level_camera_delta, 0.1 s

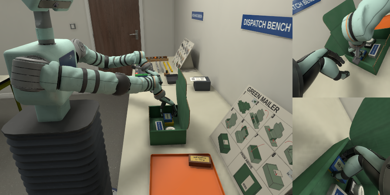R 92 546 964, -10 98 -18, 99 11 1, 39, tips 13 12 104, 17 64 105, 3 64 105. L 28 423 1083, 1 97 -26, -92 11 38, 25, tips 13 -20 104, 17 -58 106, 3 -58 105. Base. Camera 585, -2 41 91, 100 5 0

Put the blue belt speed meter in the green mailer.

R500501499500501500485t501514498i500491498m500494499 L500500500500500500499t500500500i500499499m500499500 B500500500
